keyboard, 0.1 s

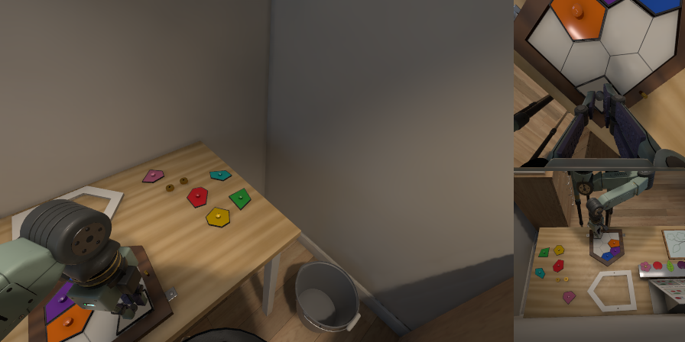R -253 488 145, -4 100 -6, 8 6 100, 13. Base. Camera 531, 0 66 75, 100 0 0

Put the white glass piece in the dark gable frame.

> f2 s1 x6
